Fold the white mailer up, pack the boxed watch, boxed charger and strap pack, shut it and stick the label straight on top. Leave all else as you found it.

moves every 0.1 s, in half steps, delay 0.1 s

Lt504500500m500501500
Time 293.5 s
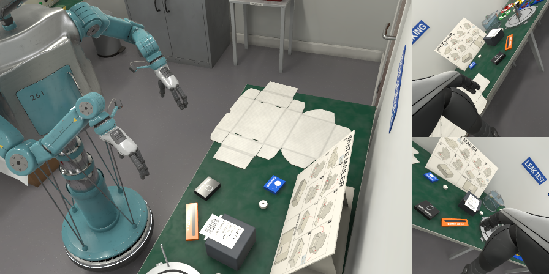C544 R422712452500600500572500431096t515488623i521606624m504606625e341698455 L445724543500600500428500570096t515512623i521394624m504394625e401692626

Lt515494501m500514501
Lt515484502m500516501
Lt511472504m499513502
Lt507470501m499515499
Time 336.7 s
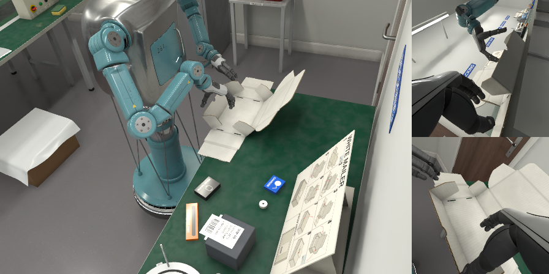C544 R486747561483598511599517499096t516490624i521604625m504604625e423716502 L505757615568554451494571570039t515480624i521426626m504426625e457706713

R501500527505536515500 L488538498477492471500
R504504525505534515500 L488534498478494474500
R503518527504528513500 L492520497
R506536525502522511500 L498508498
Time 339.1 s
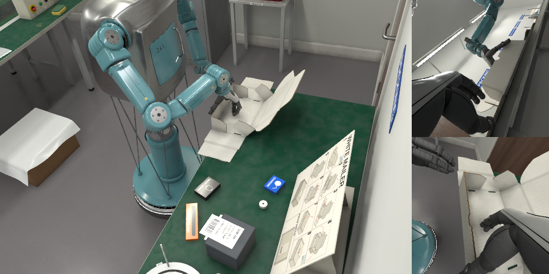C544 R492758560460591498586539534096t514492624i521604625m506603625e436712506 L502762614578534447504581559039t515480624i521426626m504426625e455715704

Rm494523495
Rt499500499
L504502499
Rt500502500
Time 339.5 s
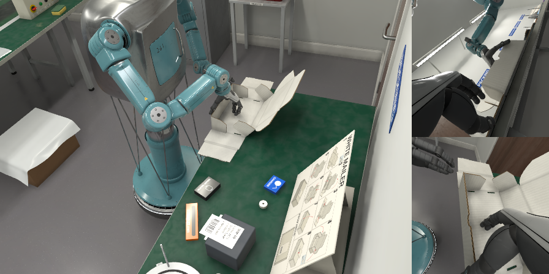C544 R492757560460592498586538534096t513492623i521604625m505609624e436712505 L502762614578534447504581559039t515480624i521426626m504426625e455715704

Rt500503500m494516496
Rt501502500m495513497
Rm495510498
Rt501501501m495506500
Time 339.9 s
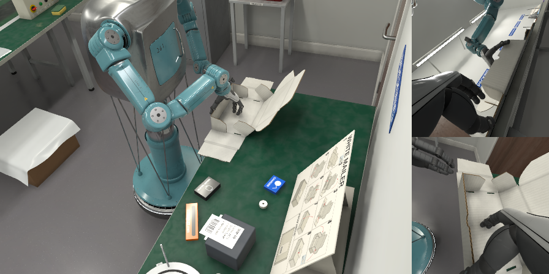C544 R492757560461592499586537534096t515494623i521604625m504616622e435712505 L503763614578534447504581559039t515480624i521426626m504426625e455715704

Rm496503501 L502500500
Rm497500502
Rm497497502 L511508494
Rm497495503 L526518482
Rm498493503 L537518476
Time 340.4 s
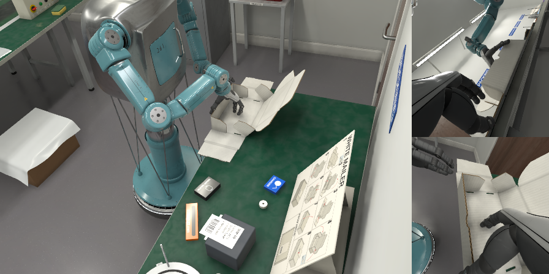C544 R493757560462592499587536534096t515492623i521604625m503616623e435712505 L504764613578534447504581559039t515480624i521426626m504426625e456717702

Rm498491503 L538510479500498500500
Rt500502500m498489503 L536504482
Rm498488504 L533500486
Rm499486504 L524490490
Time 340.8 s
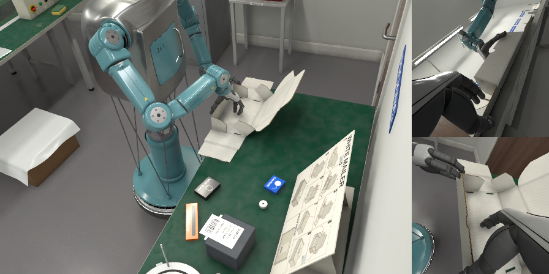C544 R493757560462592499587536534096t516492623i521604625m503614623e436712505 L511765609578534448504581559039t515480624i521426626m504426625e458719698

Rm499484504 L513478496
Rm499482504 L504470499
Rm499483504 L502466498
Rm499486503 L502460490
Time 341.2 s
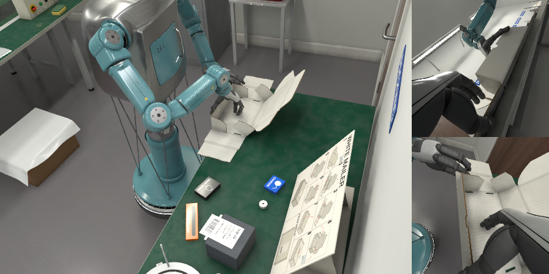C544 R493758560461592498586537534096t517492623i521604625m503605625e436712505 L514761608578534448504581559040t516481624i521426626m504426625e459717701

L499452482e501488514
Rm500494501 L495448471502500500500
Rt498503501m500498501 L491452462504500499500t498496500
Rt497503501m500501501 L485462450513500498500
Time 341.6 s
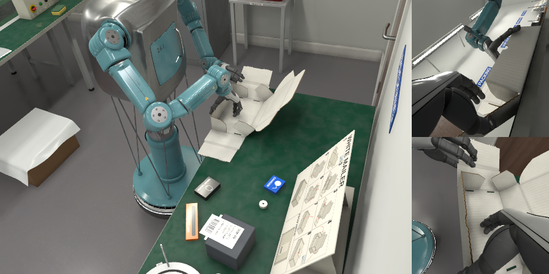C544 R493758559459591498586539533094t517492623i521604625m503596626e436712506 L513751604578535448503580560042t516483625i521426626m504426625e457716703

Rm500503501 L480474443523500498500t499495500
Rm500505500 L482466454527500499500t500494499
Rt497503500m500506500 L492448476522502500500
Rt497503500m500507500 L496438489510502500500
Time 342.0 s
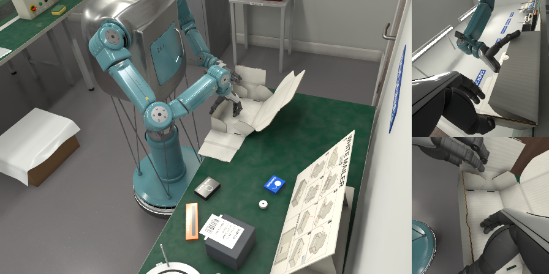C544 R493758559459591498586539533094t517492623i521604625m504597626e436711506 L510744595579542455504570571040t514481624i521426626m504426625e445720698

Rm500508500 L492438486496502499500t501496500
Rt497502500m500509500 L487462471482500501500
Rm500511500 L481494458471500503500t502497500
Rt497501500m500512500 L479526458467500502500t502498500
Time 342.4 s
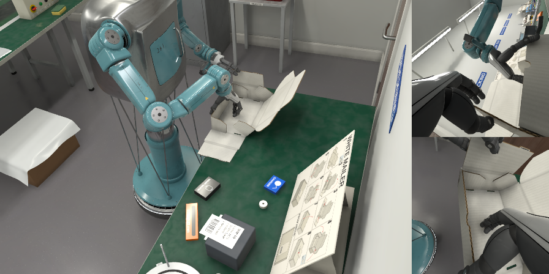C544 R492758559459591498586540533093t516494623i521604625m504598625e436711506 L508733592578541453504572569038t514479624i521426626m504426625e440722696

Rm500513500 L480544464465500502500
Rm500515499 L486542475473500501500
Rt497501500m500516499 L494524487487502502500t506500500
Rm501517499 L504496511498506502500
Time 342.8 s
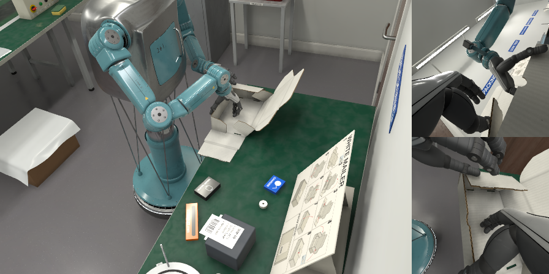C544 R492758559459591497586540533093t516494623i521604625m504598626e436711506 L504739585579529445504586551035t510476624i521426626m504426625e451725691

Rm501518498 L515468539502510502500t508504501
Rm501519498 L526466568502512502500t506505501e545444577
Rm500520497 L532490583501514504500t504505500e561428580
Rm500521497 L526514590504514503500t502504500e560422572
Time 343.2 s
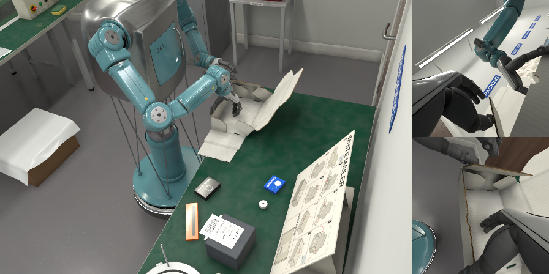C544 R492758559459591498586539533093t515494623i521604625m504599626e436712506 L506734592575530441506586551037t517478624i521426626m504426625e456718700

Rm500522497 L512524592504514503500t500503500e548422562
Rm500523496 L491528592502514502500
Rm500524496 L477526589502512502500t498500500
Rm500525495 L478520565502508502500t497499500
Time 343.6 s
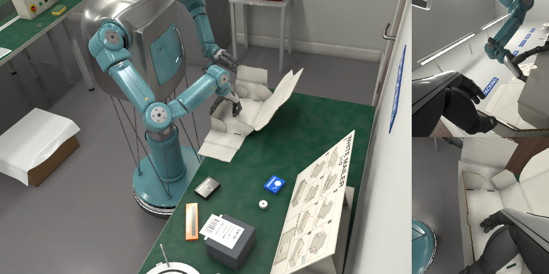C544 R492758559459591498586539533093t515494623i521604625m504599626e436712505 L507738613566533433510585552040t518482624i521426626m504426625e467699716

Rt499501500m500526495 L488510530t497499500
Rm500527494 L499504506
Rt499500500 L504502499500500500500
Rm500528493
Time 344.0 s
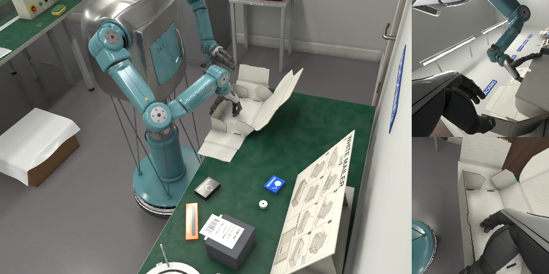C544 R492758559459591498586539533093t515495623i521604625m504600626e436712505 L505740619564534432510585552040t515481624i521426626m504426625e467696717

Rt499500500m500529493
hold
Rm500529493
Rt500501500m500530492 L504502503
L512514521493508503500
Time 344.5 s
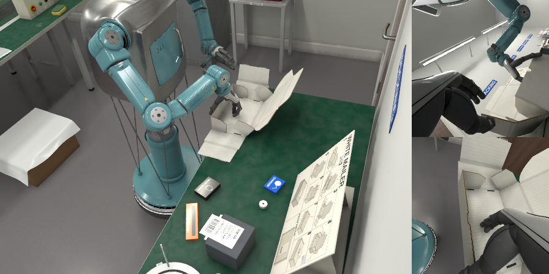C544 R492758559459591498586539533093t515494623i521604625m504600626e436712505 L505740619564534431511585552040t515481624i521426626m504426625e467696717

L525528543487520506500
Rt500500501m500530491 L546534539484524507500
Rm500531491 L564532518484522509500
L579526488488516508500
